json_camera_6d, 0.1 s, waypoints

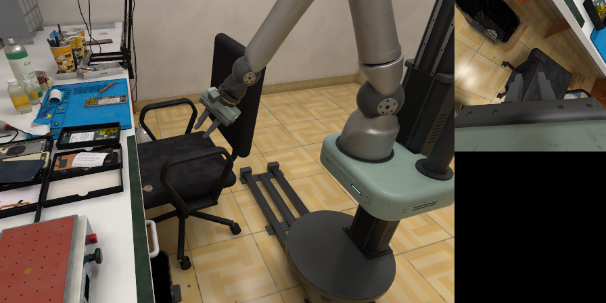R -75 -65 904, -56 66 50, -72 -69 10, 27. Camera 614, 0 -82 -57
{"arm": {"position": [-0.075, -0.065, 0.904], "rotation": [-0.410, 0.297, -0.863, -0.717, -0.690, 0.103], "gripper": 0.027}}

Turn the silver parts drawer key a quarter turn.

{"arm": {"position": [-0.082, -0.034, 0.890], "rotation": [-0.261, 0.326, -0.908, -0.684, -0.727, -0.064], "gripper": 0.027}}
